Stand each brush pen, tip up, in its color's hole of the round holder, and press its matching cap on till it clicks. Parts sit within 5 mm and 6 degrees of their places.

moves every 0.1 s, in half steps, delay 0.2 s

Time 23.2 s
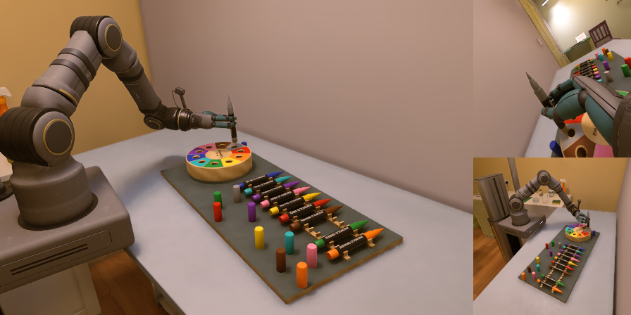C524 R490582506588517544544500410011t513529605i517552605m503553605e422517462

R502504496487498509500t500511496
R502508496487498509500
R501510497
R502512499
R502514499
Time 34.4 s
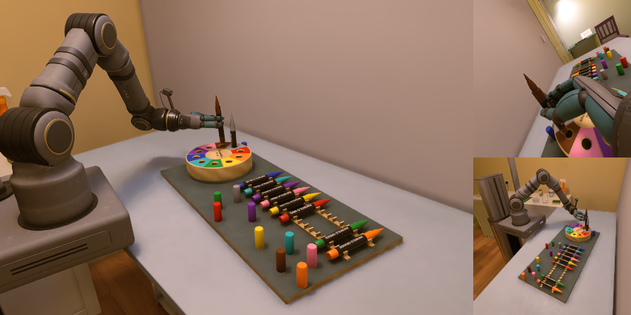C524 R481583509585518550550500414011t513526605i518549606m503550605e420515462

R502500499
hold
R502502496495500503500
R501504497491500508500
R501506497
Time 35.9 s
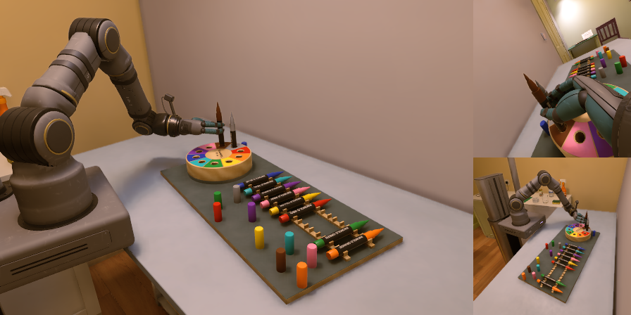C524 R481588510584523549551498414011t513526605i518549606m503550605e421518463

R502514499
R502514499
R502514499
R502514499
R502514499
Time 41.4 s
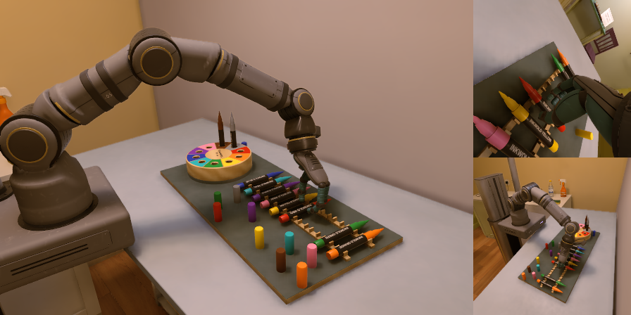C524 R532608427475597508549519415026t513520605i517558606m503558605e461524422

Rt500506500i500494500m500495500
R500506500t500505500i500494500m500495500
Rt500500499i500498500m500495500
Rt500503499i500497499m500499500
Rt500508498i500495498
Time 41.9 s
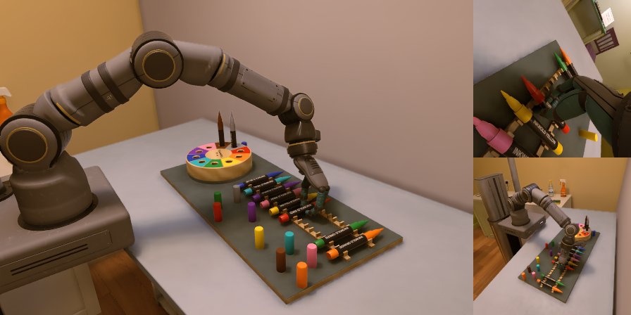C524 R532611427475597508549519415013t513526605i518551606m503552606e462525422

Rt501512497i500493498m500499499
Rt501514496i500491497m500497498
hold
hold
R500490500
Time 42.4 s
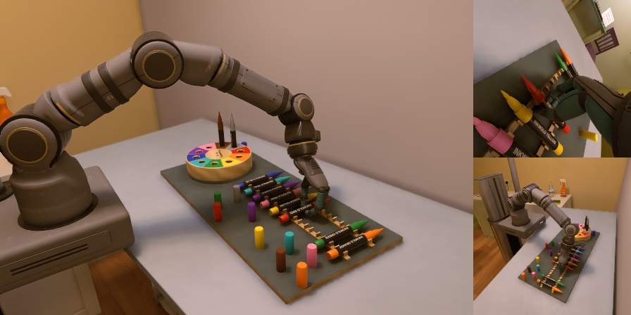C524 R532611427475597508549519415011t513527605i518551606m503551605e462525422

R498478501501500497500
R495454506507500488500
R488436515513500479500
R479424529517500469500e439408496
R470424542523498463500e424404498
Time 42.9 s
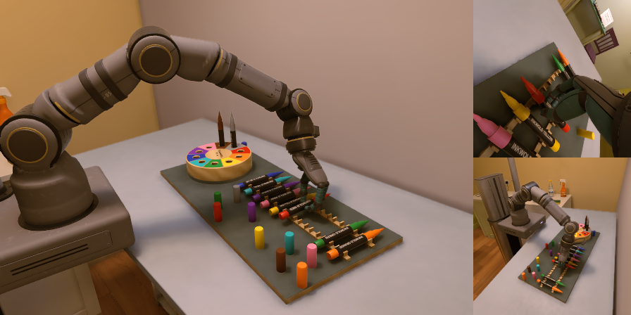C524 R532609428477597508549519415011t513527605i518550606m503552605e460523422

R463430556525498459500
R458440563527500458500
R455448572527500458500
R452456576527500458500
R452464579527500458500
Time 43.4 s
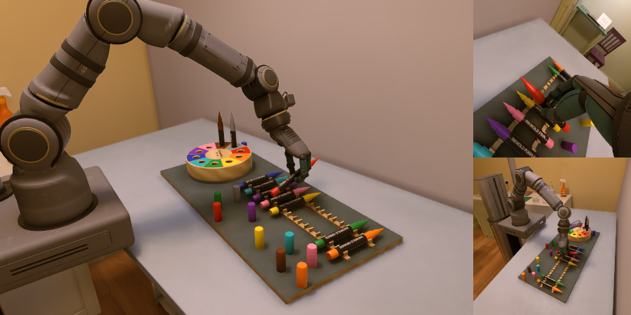C524 R526594438504597524555518419011t513527605i518550606m503552605e446505422

R450470580527500458500
R450474580527500458500
R450478583527498458500
R450482583527498458500
R451486584528500456500
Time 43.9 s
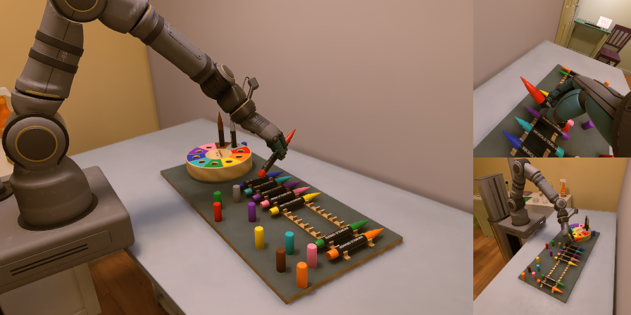C524 R517586454532585541560514422011t513527605i518550606m503552605e431496425

R451486584528500456500t503513496i499491497
R452488586527500455500
R451490589527498455500
R453492590529498454500
R451494589530498455500
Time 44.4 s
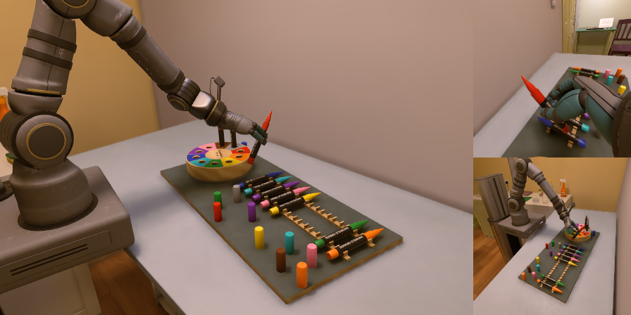C524 R508583471555564554564509424011t513527605i518550606m503551605e424494430

R453498588530498455500
R454502585528498456500
R456508578525498459500
R465512562521500467500
R476514543515500475500
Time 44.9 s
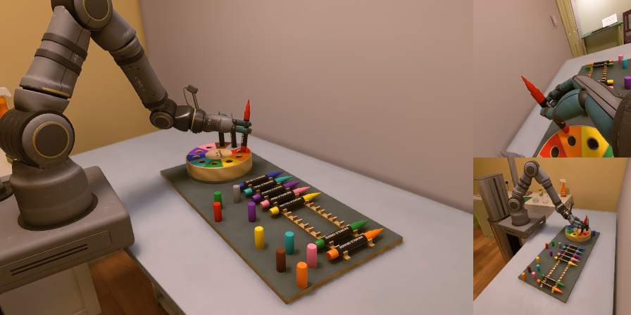C524 R499581489569533564567503426011t513527605i518550606m503551605e426500442

R487512523
hold
hold
R502500499
hold
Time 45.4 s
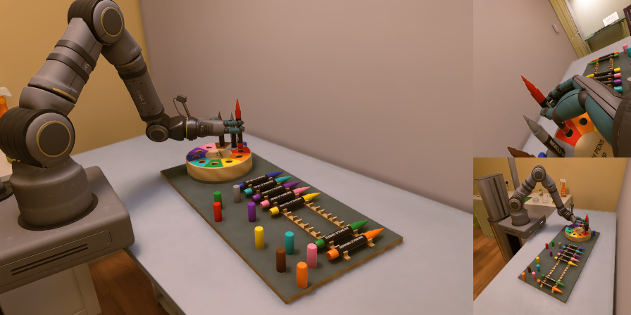C524 R495583497573518566567500426011t513527605i518550606m503551605e428508452

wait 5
R501502497502500499500
R499506496
R498510494
R499512496502500499500t501513496m501497499
R501514497
R502514499
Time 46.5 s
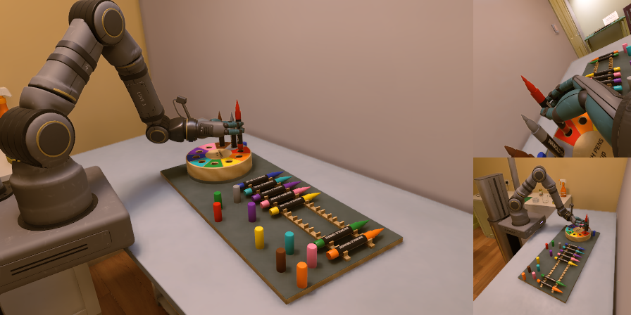C524 R495584496573517566567500426011t513527605i518550606m503551605e428509452

R502514499
R501514497
R501514497
R501516497
R502516499
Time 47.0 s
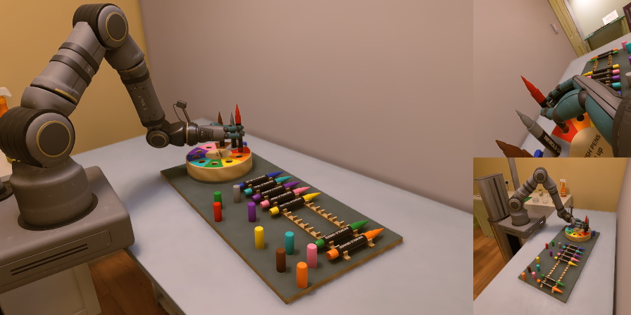C524 R495587496573517566567500426011t513527605i518550606m504551605e429511454

R502514499
R502514499
R502514499
R502514499
R502514499
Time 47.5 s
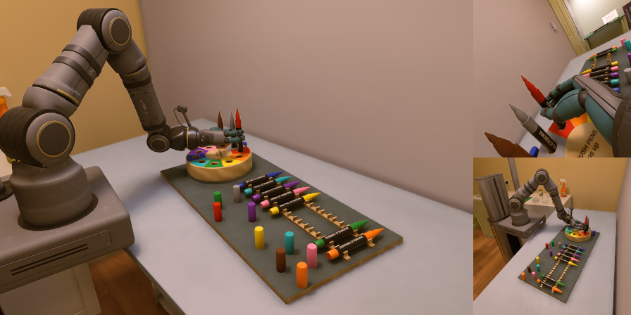C524 R495590496573517566567500426011t513527605i518550606m504551605e430513456

R502516499
R502516499
R502512499
hold
hold
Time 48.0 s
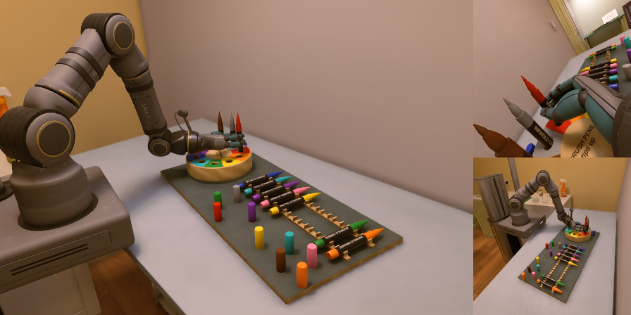C524 R495593496573517566567500426011t513527605i518550606m504551605e431516457

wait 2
R501502497t501506499i499495499m500498500
R501504497t501500500i500499500m500499500
Rt500499500i500501500m500501500
Rt500499500i500502500m500502500
Rt500499500i500503500m500503500
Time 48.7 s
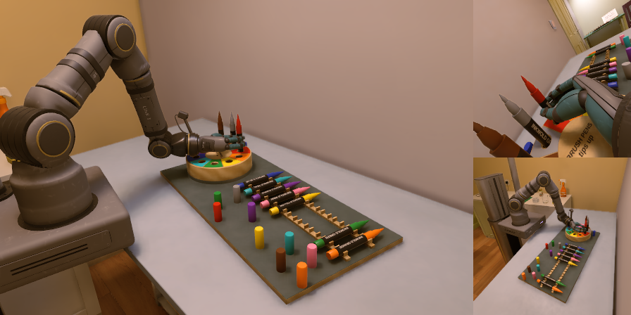C524 R495594496573517566567500426012t513526605i518551606m504551605e431517458

Rt500498500i500503500m500503500
R496498493t500494500i500507500m500506500
R489494483498500501500t500495499i500505499m500504500
R484484462493502507500m500503500
R487474439487502516500
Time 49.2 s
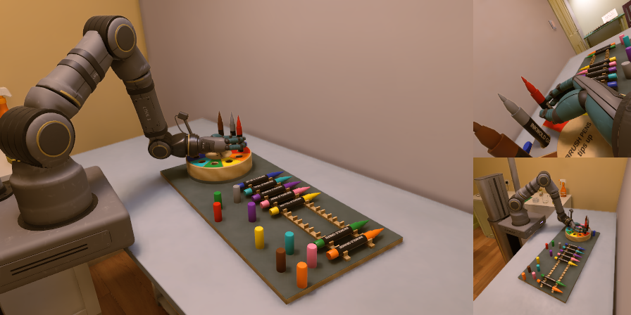C524 R494595496573517566567500426019t513523605i518555606m504555605e431517458

R504466413481504525500t499500500
R522462398475506531500
R543466389471508536500
R553470386470508537500
R562476385470508537500
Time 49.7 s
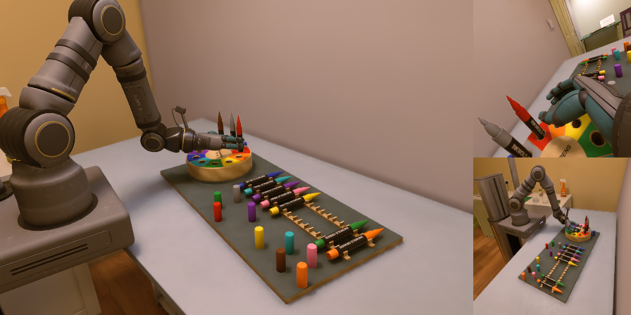C524 R493591486572528564566500425026t513520604i518559605m504558605e428506448

R566480387468508539500
R570486390468508539500
R572490393468508539500
R573494395470508537500
R573498395470508537500
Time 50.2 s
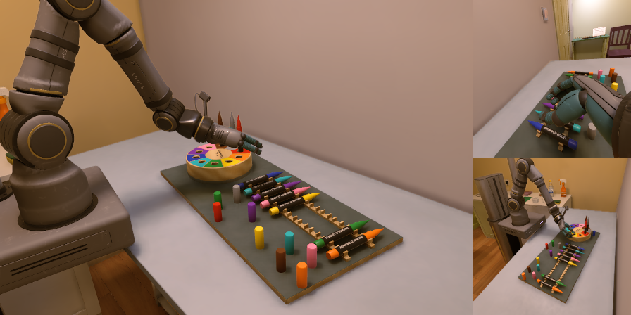C524 R505587461562561549561501421026t512520604i518559605m504558605e425495431

R576502395470506537500
R576508395468506539500
R577512397468506539500
R577518397468506539500
R578524398468506539500
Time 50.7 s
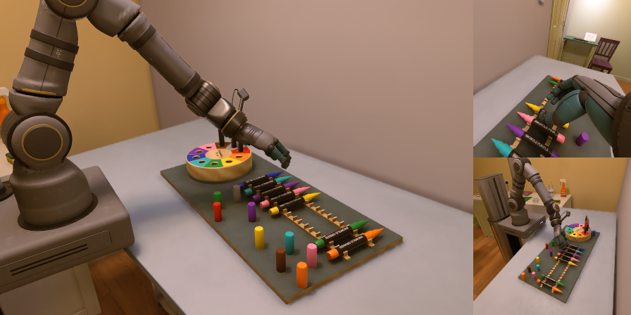C524 R520587439546583531557499418026t512520604i518559605m504558605e429495427

R577530399468506539500
R575536401468508539500
R575540403468508539500
R574548406470508537500
R572554410470506537500
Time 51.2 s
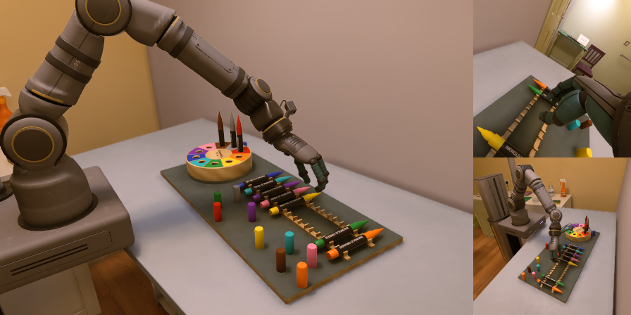C524 R534592418523597509553495415026t512520604i518559605m504558605e444504424

R565560417473506535500
R555560431475506531500
R538552453480504523500
R522538473486502515500
R513522487
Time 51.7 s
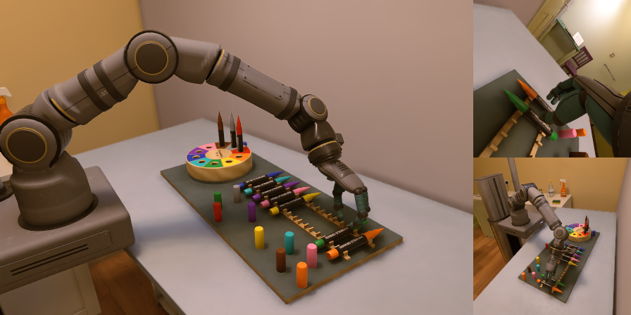C524 R547603400497599488551492414026t512520604i518559605m504558605e462525419

R505510494497500502500
hold
hold
hold
hold
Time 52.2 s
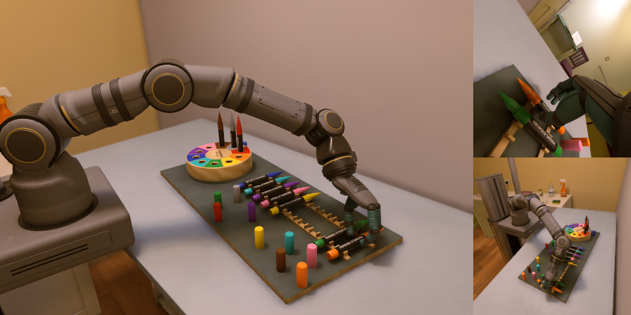C524 R550609396490598482550490414026t512520604i518559605m504558605e466536418

hold
R498498501
hold
R499498503
hold
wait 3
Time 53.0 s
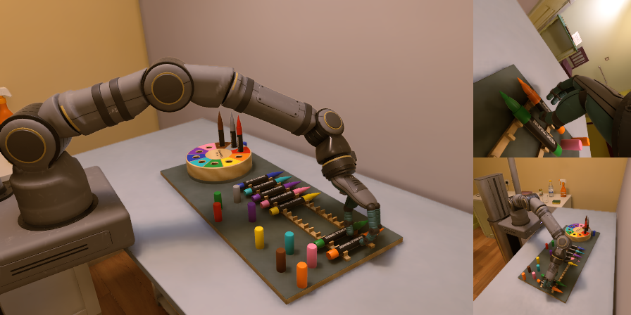C524 R550608396490598482550490414026t512520604i518559605m504558605e466536418

R500512500t500505500i500496500m500495500
R500520500
R500522500t500505500i500496500m500495500
Rt500504500i500495500m500495500
Rt500504500m500495500
Rt500504500i500495500m500495500
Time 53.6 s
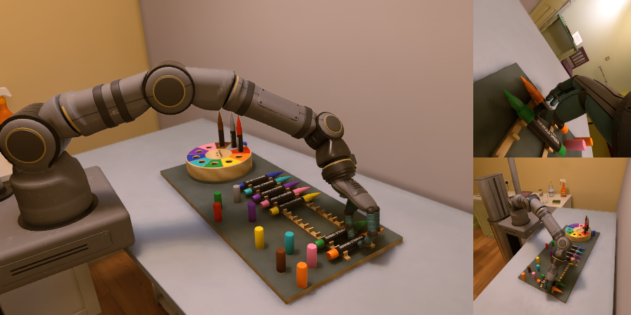C524 R550611396490598482550490414017t513524604i518555605m504554605e467537418

Rt500499500i500495500m500500499
Rt500503499i500499500m500498499
Rt501508498i499497499m500497499
Rt501513497i499495498m500496499
Rt501512496i499494497m500495498
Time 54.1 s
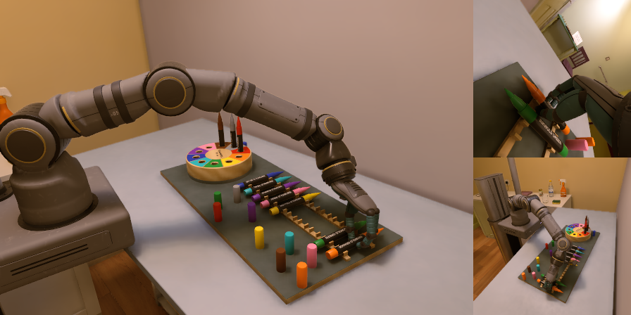C524 R550611396490598482550490414013t512525605i518551606m504552605e467538418

Rt501512497i500493498m500494498
R500494500i500493498
R498484501i500493498
R496464508504500495500
R486438519509500484500e472420509
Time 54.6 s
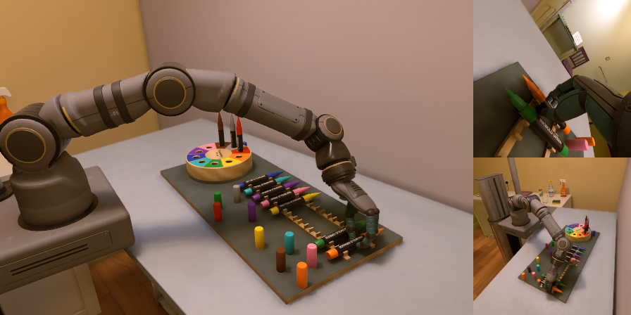C524 R550611396490598482550490414011t513527605i518551605m504551606e467538418

R473422538516498474500e452386515
R456416556522498465500
R442424575527498462500
R434434588528498459500
R430446596530498458500
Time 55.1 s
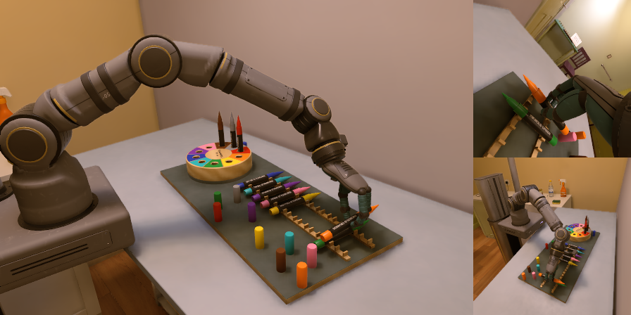C524 R547600401502599489550490414011t513527605i518551605m504551606e461522420

R426458601530498458500
R425466604530498458500
R424472605530498458500
R425476604530498458500
R425480607530498458500
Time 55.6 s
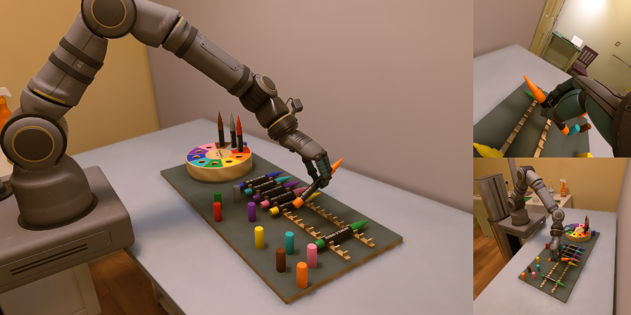C524 R536590419528596507549492413011t513527605i518551605m504551606e442502426

R428482607530498458500
R427484610531496457500
R428486607531496457500
R429490609531496457500
R429492609531498457500
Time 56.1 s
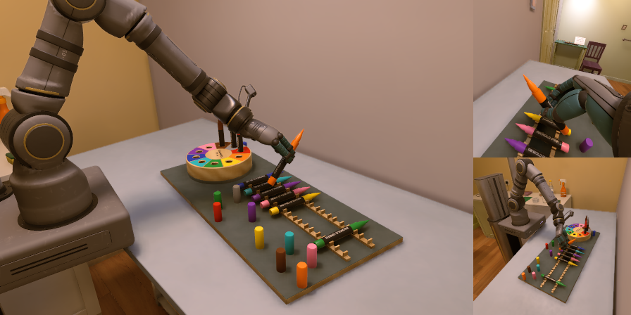C524 R521584443556578526548495413011t513527605i518551605m504551606e428496430

R430494610530498455500
R428496612530498455500e485526563
R428498612530496455500
R431502608530496458500
R436508602528496459500
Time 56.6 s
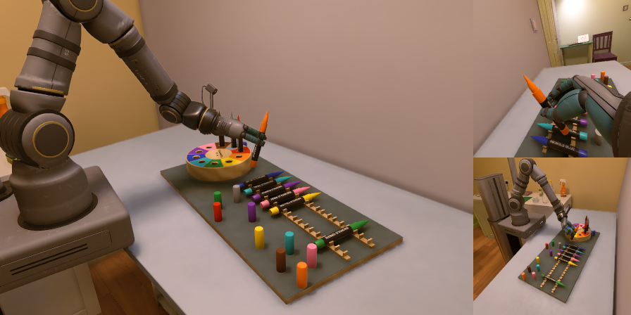C524 R508582463574554540549497413011t513527605i518551605m504551606e424497438

R445512583524498467500
R461516560516498474500
R478512535512498485500
R490508517
hold
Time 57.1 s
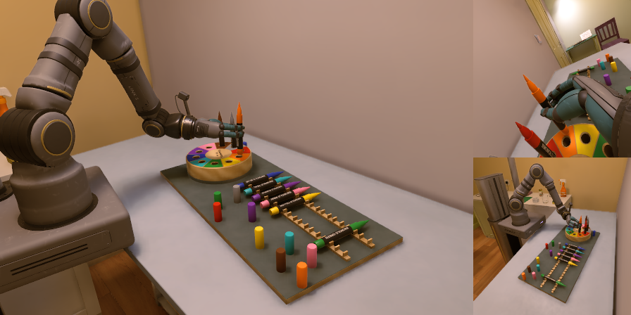C524 R495582484584524549550500414011t513527605i518551605m504551606e422506452

Rt500512496
hold
hold
hold
hold
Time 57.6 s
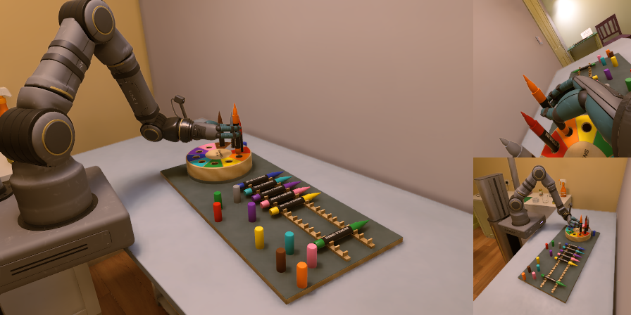C524 R493583487585518550551500414011t512527605i518551605m504551606e422508455

R505500497
hold
hold
hold
hold
R502500499499500498500
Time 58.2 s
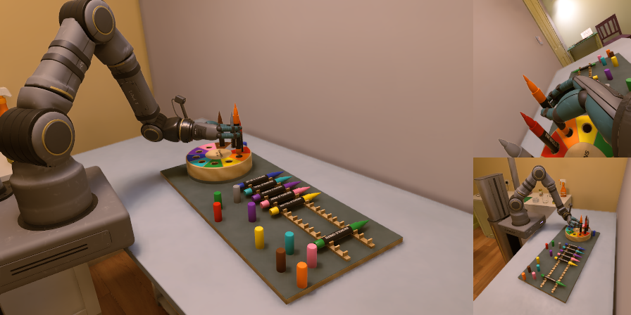C524 R494583487584518550551500414011t512527605i518551605m504551606e422508455

R499502498496500498500
R499506498494500499500
R499510498
R502514499
R502514499
R502516499
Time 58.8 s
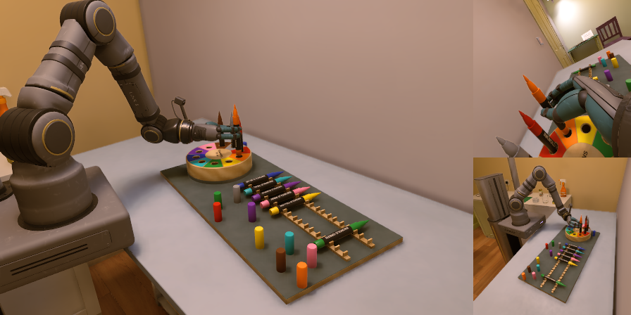C524 R493584487585519550551498414011t512527605i518551605m504551606e422509455

R502514499
R502514499
R502514499
R501516497
R501516497
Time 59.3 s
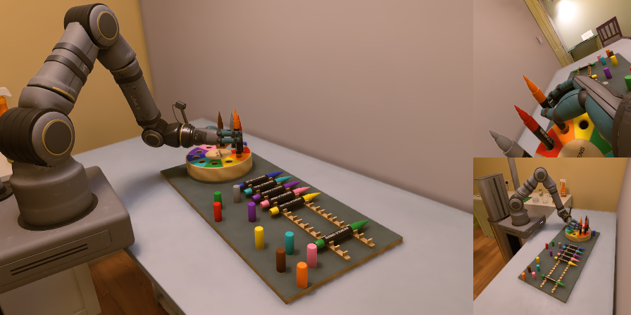C524 R493587487585519550551498414011t512527605i518551605m504551606e423511457

R502514499
R502514499
R502514499
R502514499
R502514499
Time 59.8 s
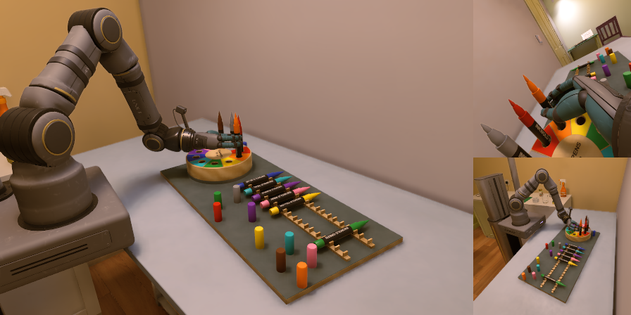C524 R493590487585519550551498414011t512527605i518551605m504551606e424513459

R502516499
R502512499
R501508497
hold
hold
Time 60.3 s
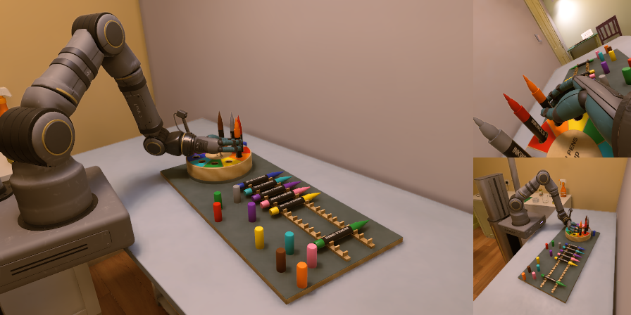C524 R493593487585519550551498414011t512527605i518551605m504551606e424516460

R500500500
hold
Rt500509497i500495498m500496498
R502502499t500503499i500498499m500499499
Rt500499500i500501500m500501500
R502504499t500499500i500502500m500502500
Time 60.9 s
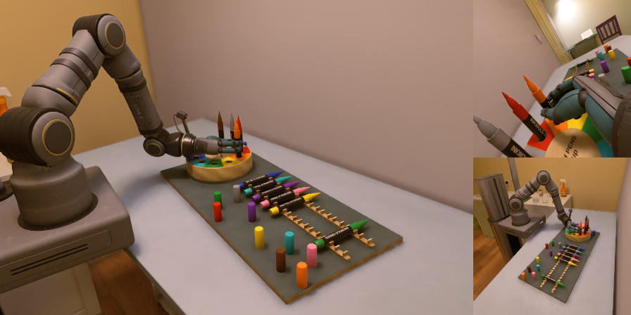C524 R493594487585519550551498414011t512527605i518551605m504551606e424516461

Rt500498500i500502500m500502500
Rt500498500i500503500m500503500
R501500497t500495500i500505500m500506500
R494496495i500506500m500506500
R487492487498500504500i500504500
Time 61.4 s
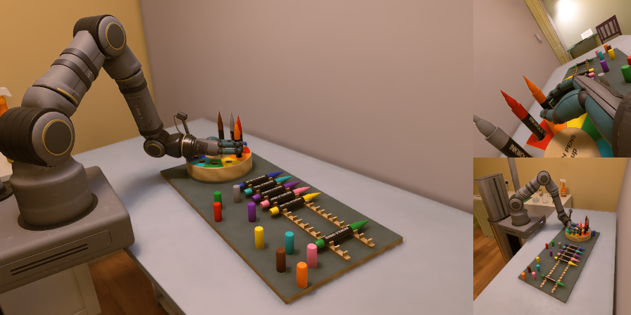C524 R493595487585519550551498414016t512524605i518553605m504553606e425517461

R478484474495500513500
R476480458491498523500
R489476442485498532500t501500500
R507478435483496538500
R526480432479496543500
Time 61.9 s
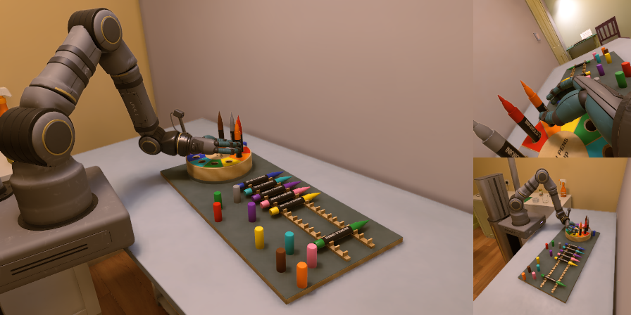C524 R490593484583525550551499414026t512520605i518558605m503559606e423512458

R538486431480496545500
R546490432479496548500
R552494434479496548500
R555496438479496548500
R558500439480496545500
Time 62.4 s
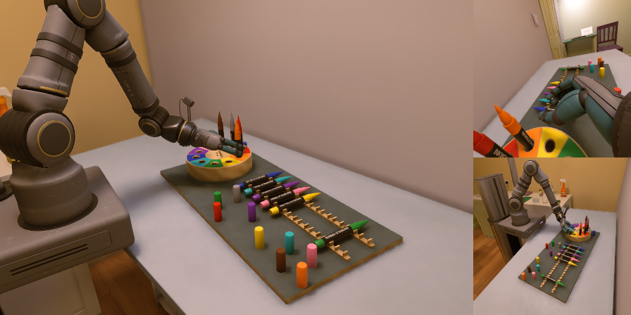C524 R494590470571553546553502415026t513520605i518558605m503559606e422499441

R557502442480496545500
R559506441480496545500
R558508443479494548500
R561512444478494546500
R561516447478494546500
